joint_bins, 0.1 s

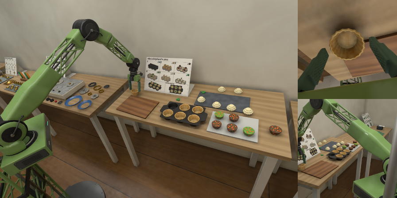R joints -19 60 86 -2 49 -5, 872 270 55, -23 -11 -97, 43 -90 0, 90. Torso joints 816. Base. Camera 463 -936 822, 32 75 -58, 84 -50 -18

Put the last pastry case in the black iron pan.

128 128 128 128 128 128 221 128 128 128 128
